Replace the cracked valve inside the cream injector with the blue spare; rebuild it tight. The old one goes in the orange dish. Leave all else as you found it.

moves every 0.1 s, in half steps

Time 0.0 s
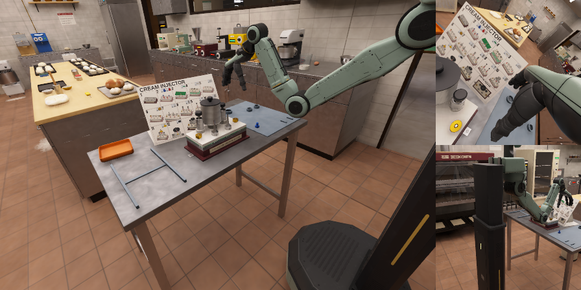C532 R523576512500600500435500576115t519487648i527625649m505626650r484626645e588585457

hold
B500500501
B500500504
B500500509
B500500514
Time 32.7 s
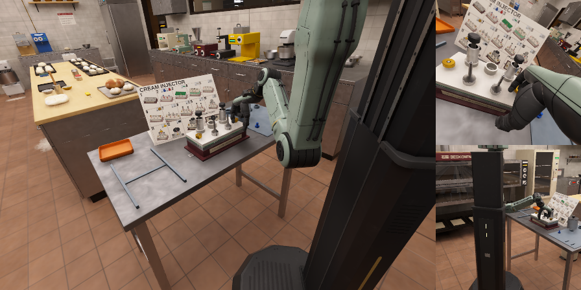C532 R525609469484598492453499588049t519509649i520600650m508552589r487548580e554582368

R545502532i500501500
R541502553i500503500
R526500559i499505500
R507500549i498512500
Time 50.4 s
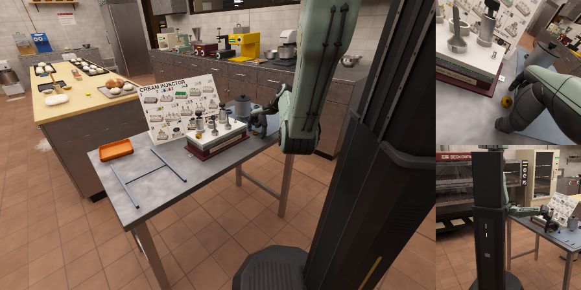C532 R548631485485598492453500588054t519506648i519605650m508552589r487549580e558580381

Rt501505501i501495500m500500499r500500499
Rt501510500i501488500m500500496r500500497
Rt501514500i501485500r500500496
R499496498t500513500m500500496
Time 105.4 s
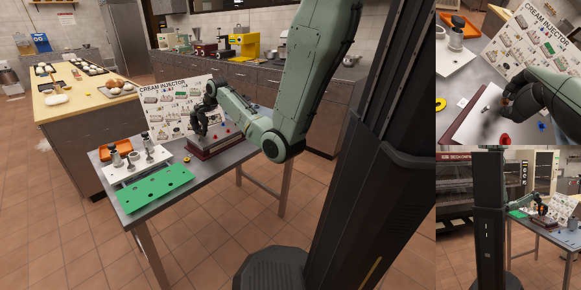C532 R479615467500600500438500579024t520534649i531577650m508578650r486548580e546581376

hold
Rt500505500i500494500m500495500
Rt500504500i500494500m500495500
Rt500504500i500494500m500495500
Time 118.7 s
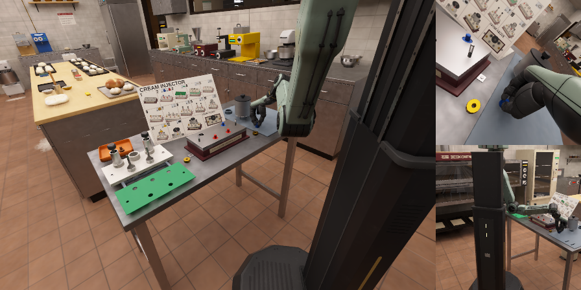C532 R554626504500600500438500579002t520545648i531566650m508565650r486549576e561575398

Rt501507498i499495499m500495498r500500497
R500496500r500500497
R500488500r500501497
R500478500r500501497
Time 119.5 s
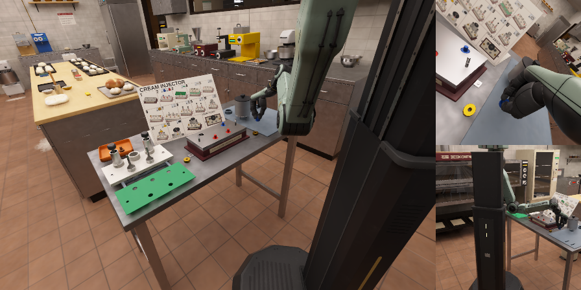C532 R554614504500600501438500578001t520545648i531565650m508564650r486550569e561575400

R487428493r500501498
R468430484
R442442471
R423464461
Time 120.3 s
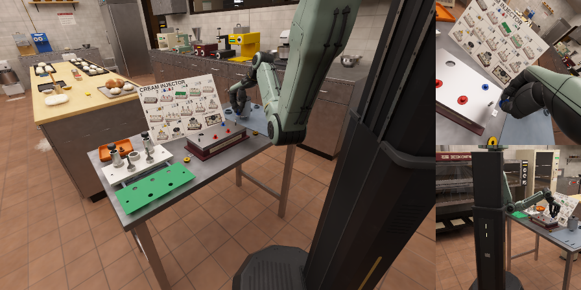C532 R524600489501600500438500578001t520545648i531565650m508564650r486551567e553578391

R410500454
R410500454
R409500453
R407500454
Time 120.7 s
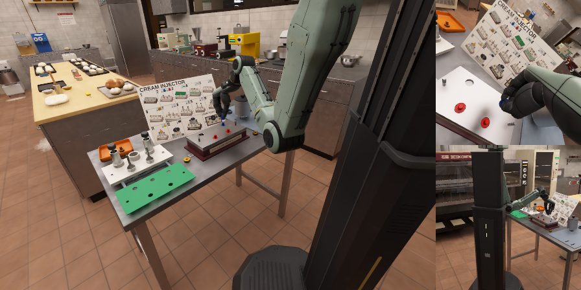C532 R504600479501600500438500578001t520545648i531565650m508564650r486551567e549579385

R408500455
R413502455
R419504458
R433514467
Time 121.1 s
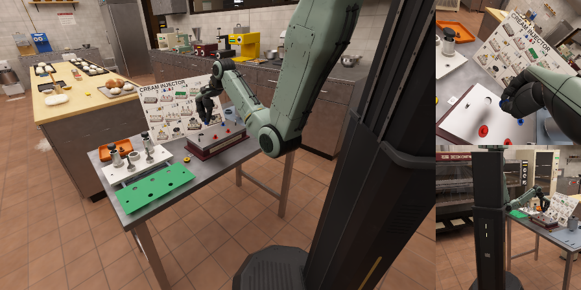C532 R485601470501600500438500578001t520545648i531565650m508564650r486551567e545580381

R451530475
R471538484
R486538492
R496528498
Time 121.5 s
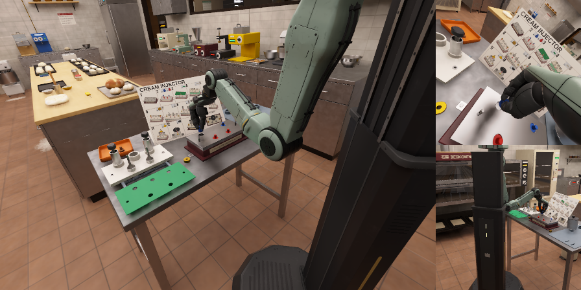C532 R479609467500600500438500578001t520545648i531565650m508564650r486551567e545580378

hold
R500502500500502500500
hold
hold
R500502500
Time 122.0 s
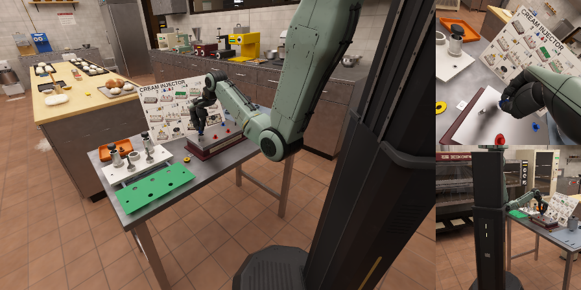C532 R479609467500600500439500579001t520545648i531565650m508564650r486551567e545580378

R501508502501500502500
R501510502
R500510500
R500508500
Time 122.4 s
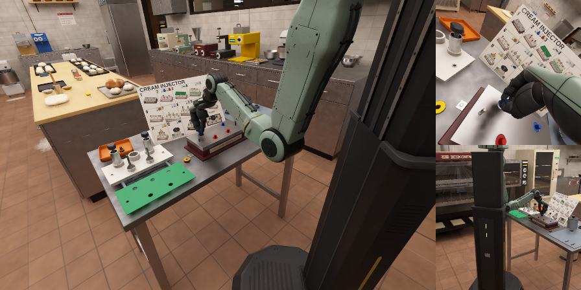C532 R479611467500600500439500579001t520545648i531565650m508564650r486551567e545581377

R500508500
R500508500
R500510500t499507498i499495498m500497499
R500510500
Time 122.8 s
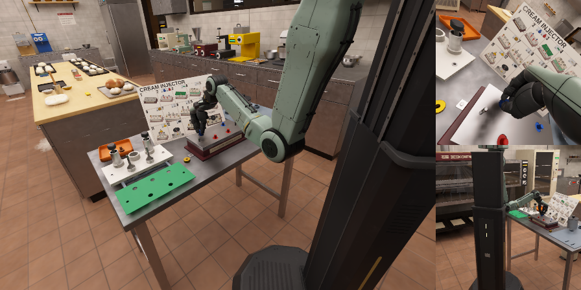C532 R479613467500600500439500579001t520544648i531565650m508564650r486551567e546581377

R499510498
R499508498
R500506500
R500504500
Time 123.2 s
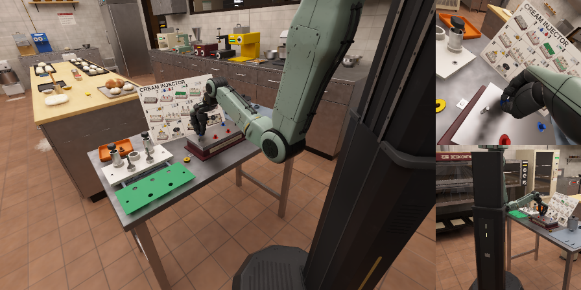C532 R479615467500600500439500579001t519544648i531564650m508565650r486551567e546581376

hold
hold
Rt501506499i499497499
Rt500502500i500499500m500499500
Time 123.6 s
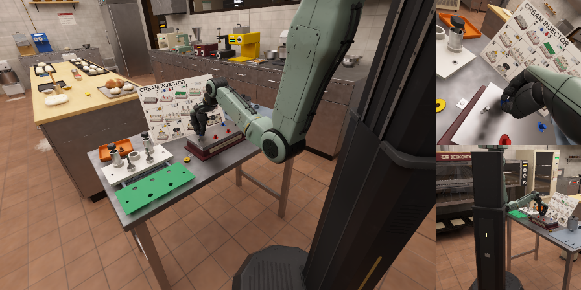C532 R479615467500600500439500579001t519544648i531564650m508565650r486551567e546581376

Rt500499500i500501500m500501500
hold
Ri500501500m500501500
Rt500499500i500501500m500501500
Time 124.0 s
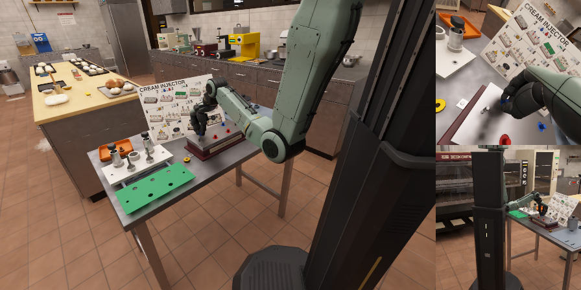C532 R479615467500600500439500579004t519543649i531566650m508566650r486551567e546581376

Rt500497500i500503500m500504500
Rt500492499i500509499m500510499r500499503
Rt500488499i499513499m500513499r500497507
Rt500492500i500509500m500509500r500498509
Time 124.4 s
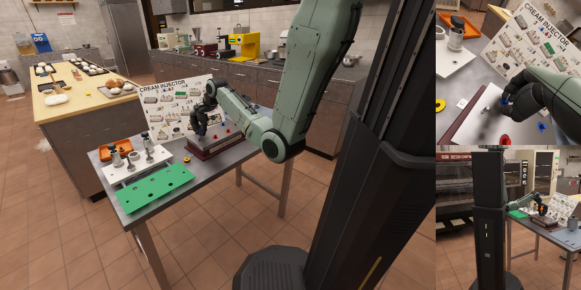C532 R479615467500600500439500579020t519536648i531574649m508575649r486550571e546581376

Rt500497501m500503501
Rt501502501r500500505
R500498500i500499500m500499500
R500490500r500500502
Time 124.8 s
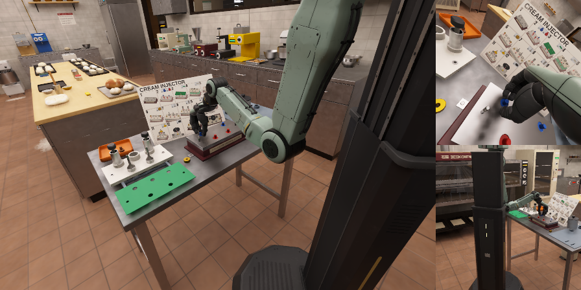C532 R479615467500600500439500579026t519534649i531578650m508578650r486549578e546581376

R500478500t500501500r500500501
R500466500
R500460500
R500460500
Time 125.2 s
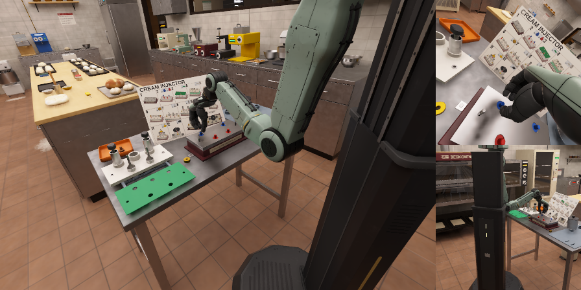C532 R479609467499600501439499579024t520535649i531577650m508578650r486549579e545580378

R500468500
R500482500
R500494500
hold
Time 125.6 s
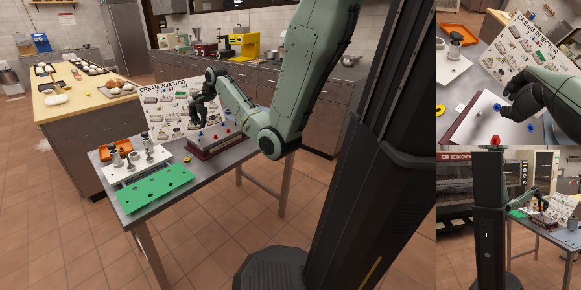C532 R479604467500600500439499579024t520535649i531577650m508578650r486549579e544580379

hold
Rt500498501i500505501m500501500
Rt499480503i501525500m500514501r500500507
Rt500451497i499553492m500541497r498511532
Rt500434482i498565479m498561486r497554554
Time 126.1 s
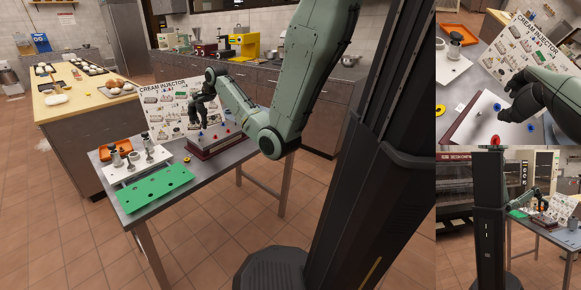C532 R479604467500600500439500579068t519513651i532604650m508595651r487549591e544580379

Rt500444476i496545481m497559478r496596537
Rt499468479i497525484m497536481r498591509
Rt500488489i498510492m498517488r502549491
Rr502519491
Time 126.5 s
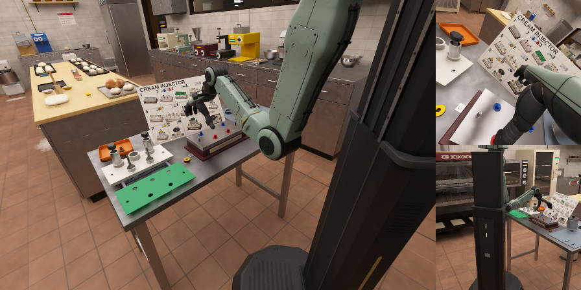C532 R479604467500600500439500579115t519457627i528653628m505653629r482648627e544580379

Rr501508495
R495502491t500504502i500497504m500496504r500500502
R485504474t500507506i500493507m500492508r500493507
R474508455t500510509i500490509m500489510r500489510
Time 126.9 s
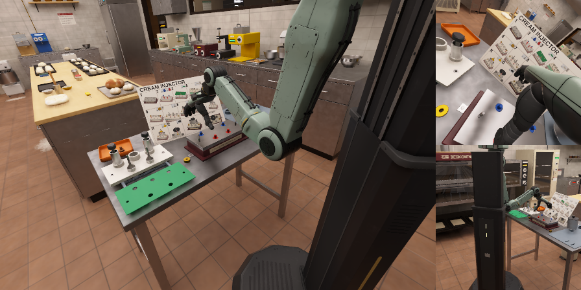C532 R477604465500600500439500579115t519460629i527652630m505652631r484651627e544580378

R468512440t500511509i500494505r500496504
R460514429t500504504i500495504m500495504r500496504
R455516420501500502500i500495504m500497503r500497503
R453518416t500499500i500496503
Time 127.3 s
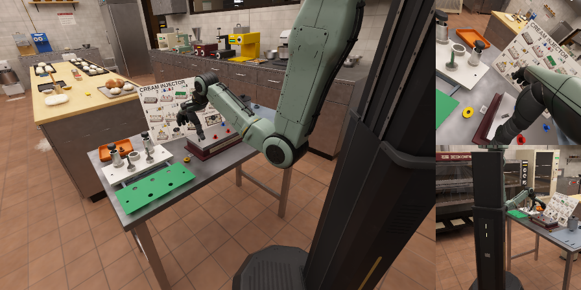C532 R469608450500600501439499579115t519468637i527643637m505643638r484644634e547581370

R452518415t500501500
R451518413t500502501
R452518415501498502500t500499499m500499500
R454518414t500501501
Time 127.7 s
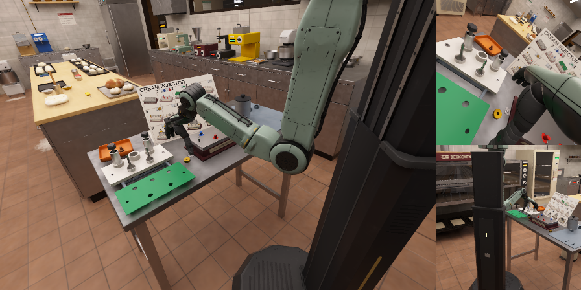C532 R458612431499600502439498579115t520469637i527641638m505642640r484642635e550582365

R454518414
R452518415t500502501
R450518416t500501500
R452516419
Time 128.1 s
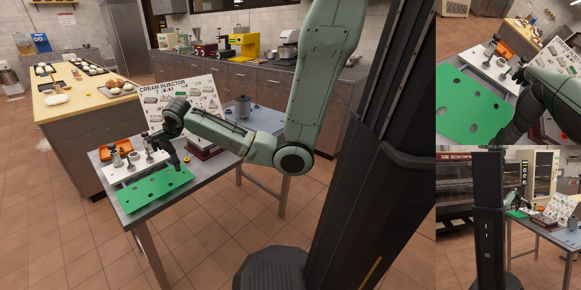C532 R447615412499600503439497579115t520471638i527641638m505641640r484642635e549582364

R458514425499498503500
R466512436
R474510450
R482506469
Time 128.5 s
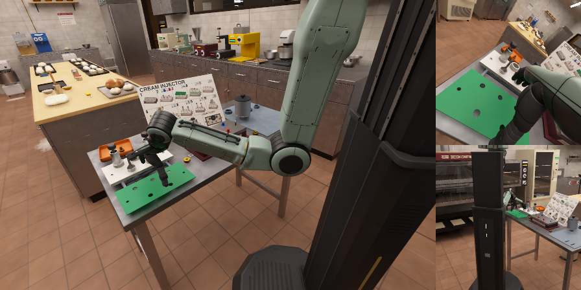C532 R439618398498600503438496578115t520471638i527641638m505641640r484642635e546582364

R492502486
hold
hold
R501500502
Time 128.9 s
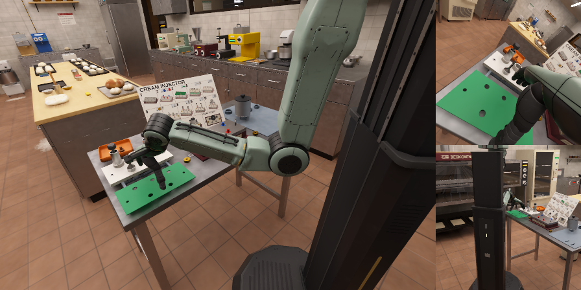C532 R438619396498600502438497578115t520471638i527641638m505641640r484642635e545582364

hold
R500504500
R500516500
R500530500
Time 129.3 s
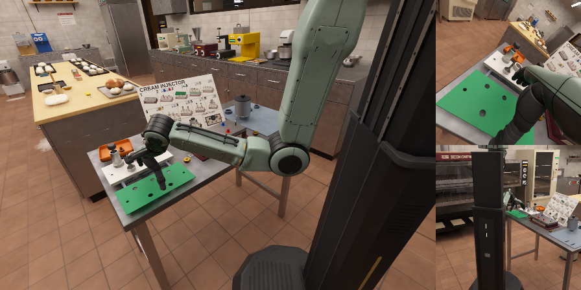C532 R438620396498600502438497578115t520471638i527641638m505641640r484642635e545582364

R500540500502502499500
R500544500
R500538500
R500530500
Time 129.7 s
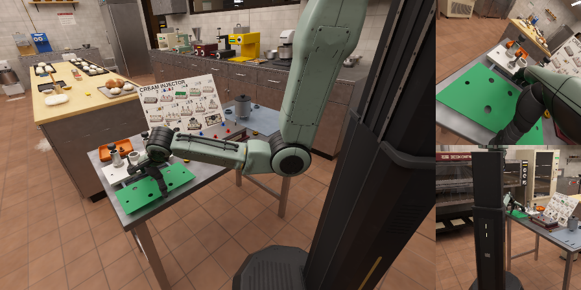C532 R438629396499600503438497579115t520471638i527641638m505641640r484642635e546582364

R500522500
R500514500
R500508500
R500502500
